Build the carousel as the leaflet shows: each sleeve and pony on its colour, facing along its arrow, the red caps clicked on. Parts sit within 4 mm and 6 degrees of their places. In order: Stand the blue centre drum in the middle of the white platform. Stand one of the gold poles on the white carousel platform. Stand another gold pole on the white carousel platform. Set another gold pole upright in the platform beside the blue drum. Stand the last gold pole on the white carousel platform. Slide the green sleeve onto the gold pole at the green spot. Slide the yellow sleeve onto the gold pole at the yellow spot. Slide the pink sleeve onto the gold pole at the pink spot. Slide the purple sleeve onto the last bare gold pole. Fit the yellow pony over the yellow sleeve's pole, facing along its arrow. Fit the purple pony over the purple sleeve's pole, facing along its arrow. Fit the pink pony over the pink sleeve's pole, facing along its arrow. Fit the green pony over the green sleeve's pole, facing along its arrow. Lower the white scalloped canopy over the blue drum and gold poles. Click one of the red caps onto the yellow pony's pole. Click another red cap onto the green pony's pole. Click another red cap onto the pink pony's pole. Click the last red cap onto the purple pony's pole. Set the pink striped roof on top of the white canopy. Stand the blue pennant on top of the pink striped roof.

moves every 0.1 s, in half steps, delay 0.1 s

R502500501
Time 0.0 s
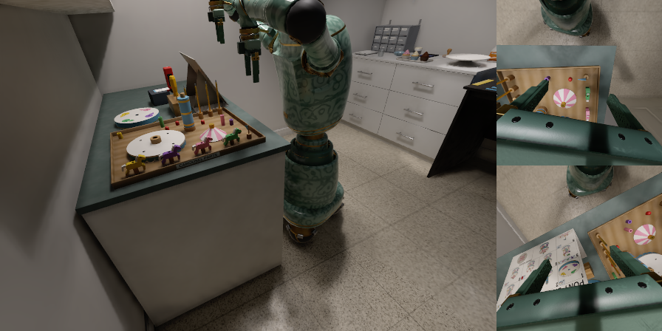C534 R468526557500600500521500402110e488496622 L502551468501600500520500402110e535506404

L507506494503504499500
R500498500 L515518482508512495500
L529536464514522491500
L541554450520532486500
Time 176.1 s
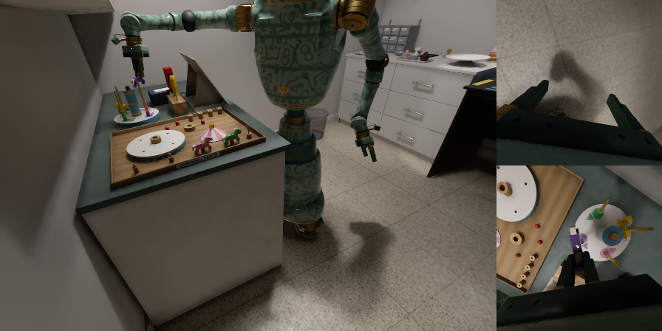C534 R370554529495598480406502534015e427503588 L659675509533589468489470405110e647554528

R492522503
R496518502
R500514500
R502514500
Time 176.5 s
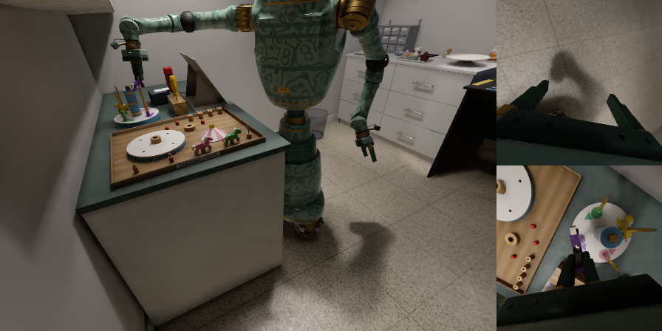C534 R368558529495598481406502534015e427503587 L659675509533589468489470405110e648554528

R502516500
hold
hold
hold
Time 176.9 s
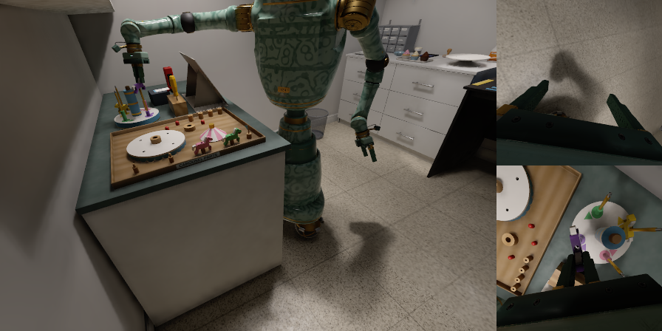C534 R369560529495598480406502534015e427504587 L659675509533589468489470405110e648554528

hold
R500500500
R500504500
R500512500
R502520500
R502526500
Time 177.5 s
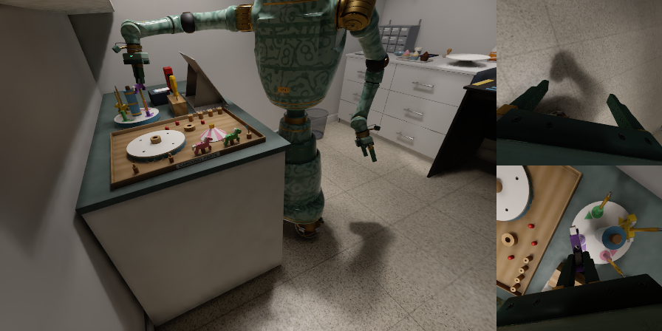C534 R369561529495598480406502534015e427504587 L659675509533589468489470405110e648554528

R502534502
R500544500
R500554500
R502562500
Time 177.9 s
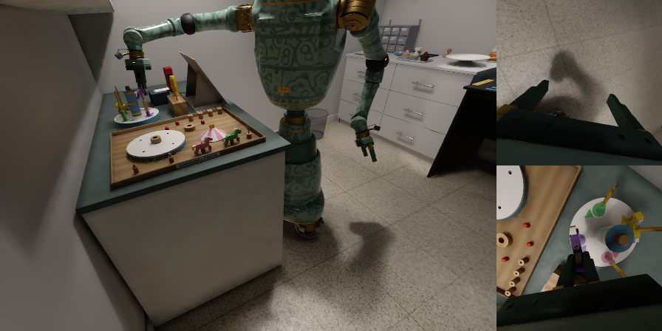C534 R369569529495598481406502534015e427506586 L659675509533589468489470405110e648554528

R502564500
R502562500
R502554502
R502542502
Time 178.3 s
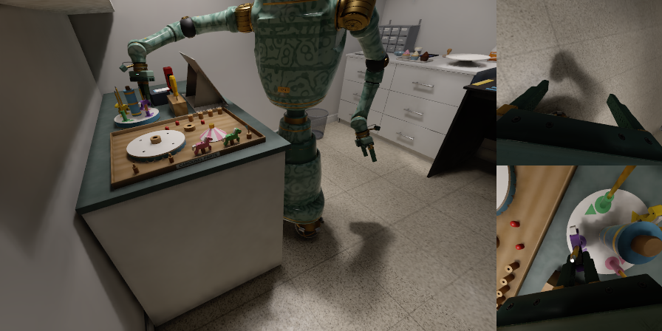C534 R369584529495598481406502534015e426510584 L659675509533589468489470405110e648554528

R502526500
R500510500
hold
hold
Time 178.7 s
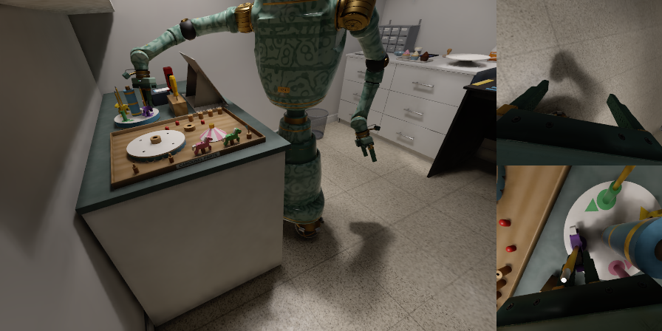C534 R369588529495598480406502534015e426511583 L659675509533589468489470405110e648554528

hold
hold
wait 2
R502498502
hold
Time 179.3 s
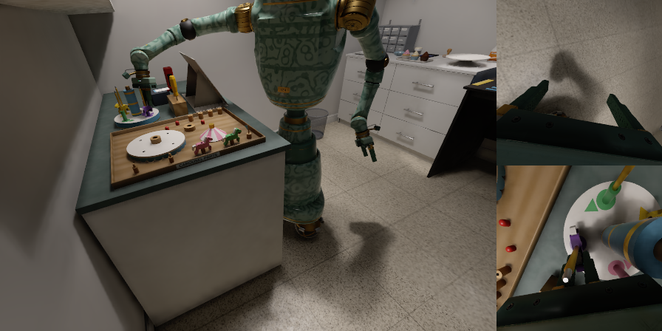C534 R369588529495598480406502534015e426511583 L659675509533589468489470405110e648554528

hold
R500500500
hold
R500498498
R502496498
hold
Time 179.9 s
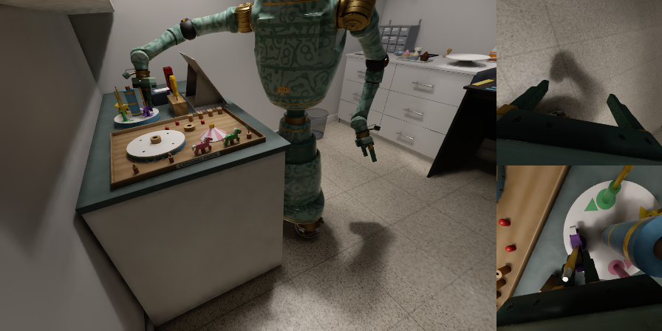C534 R369588529495598480406502534015e426511583 L659675509533589468489470405110e648554528

R502498500
hold
hold
R502500500500500500516
R502496500
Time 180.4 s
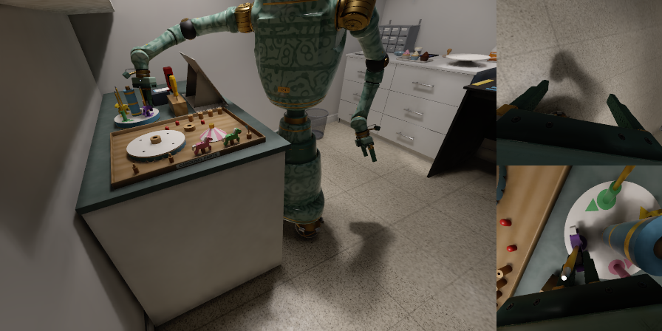C534 R370588529495598480406502534015e426511583 L659675509533589468489470405110e648554528

R500478500
R500458498
R500446498
R500440500
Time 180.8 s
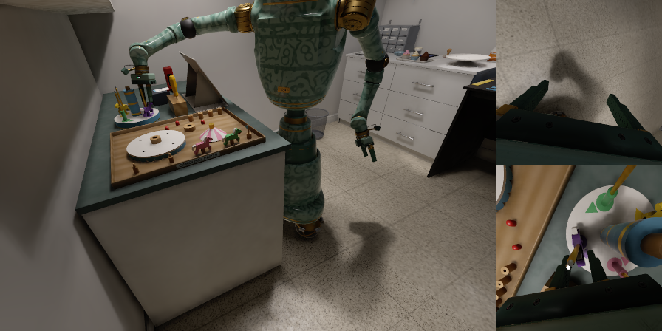C534 R370582529495598480406502534031e426510584 L659675509533589468489470405110e648554528

R500438500
R502438500
R502438500
R502440496
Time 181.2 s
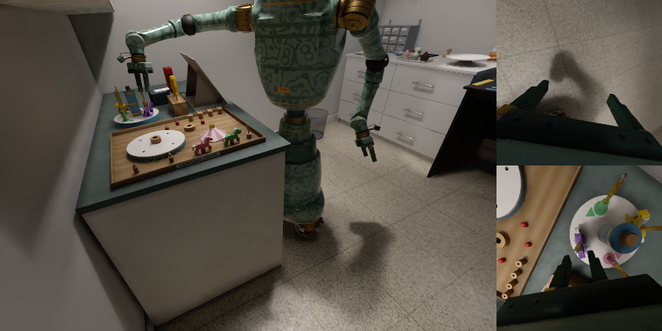C534 R370569529495598480406502534031e427507587 L659675509533589468489470405110e648554528

R514442482500492498500
R531448463502482498500
R554472438502470498500
R572500418504460498500e489494471
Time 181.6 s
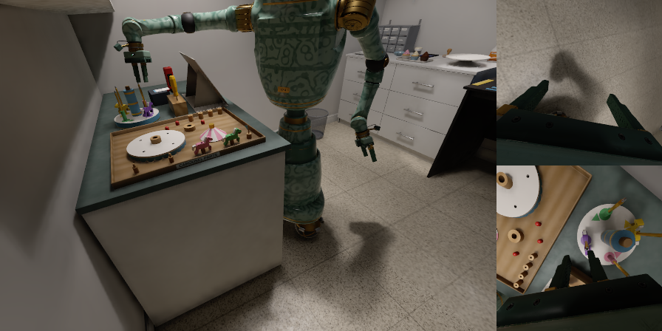C534 R374558524497598481404502526031e427504587 L659675509533589468489470405110e648554528

R579520409504448500500e488496462
R579524409504442500500
R579528411506436501500
R579530413506430501500
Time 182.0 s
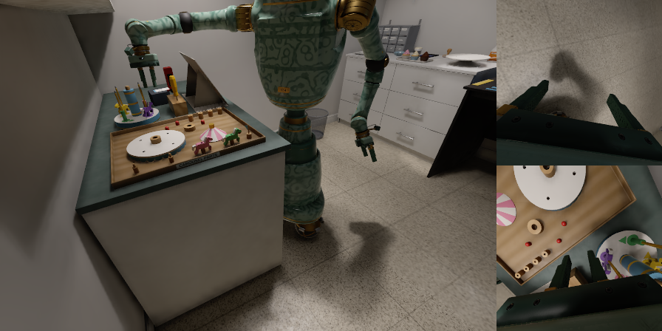C534 R391562506503599484401501489031e425504580 L659675509533589468489470405110e648554528

R577528417506428501500
R574528418504428500500
R568526422504430502500
R568526424503430504500
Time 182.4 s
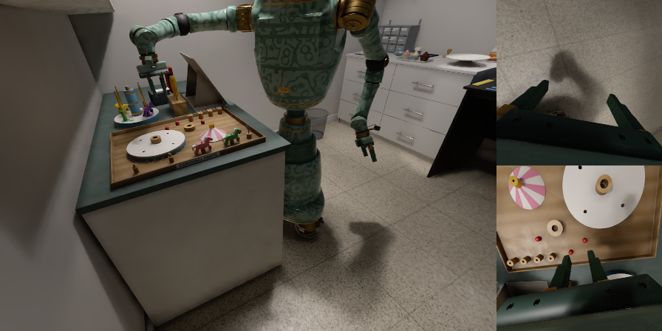C534 R406568488508599491419501441031e422505565 L659675509533589468489470405110e648554528

R568526422503430504500
R568526424502430504500
R568526422502430504500
R568526420501430506500
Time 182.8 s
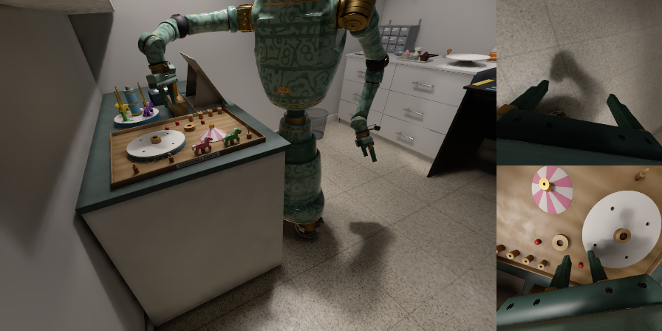C534 R422575470507600499464501407031e424507543 L659675509533589468489470405110e648554528

R571526414499430506500
R573528412499432506500
R575528410499436506500
R575528408497440506500
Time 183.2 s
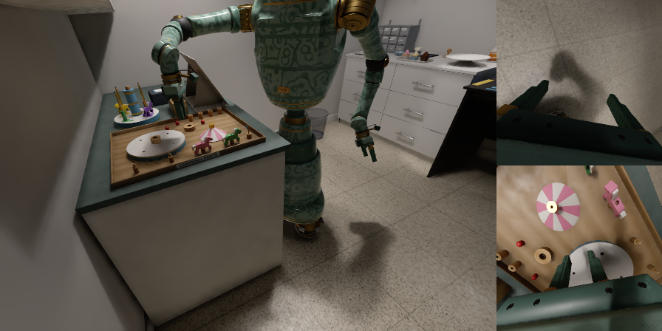C534 R435580455503600501507501400031e430508528 L659675509533589468489470405110e648554528

R575528410498448504500
R568528418498458502500
R556522434498472502500
R540514452498482502500
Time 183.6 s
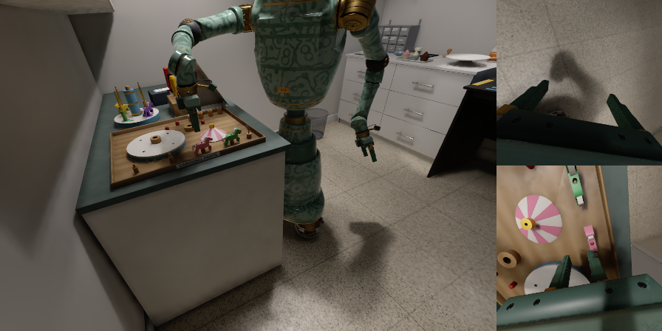C534 R450586437501600501541501409031e443512508 L659675509533589468489470405110e648554528

R519506476
hold
R500500500
R500498500498500500500
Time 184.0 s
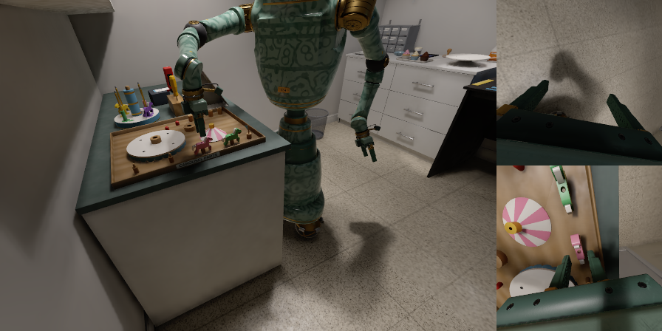C534 R454587432500600501546501411031e449514502 L659675509533589468489470405110e648554528

hold
hold
hold
R500500500
R500512502500500500508
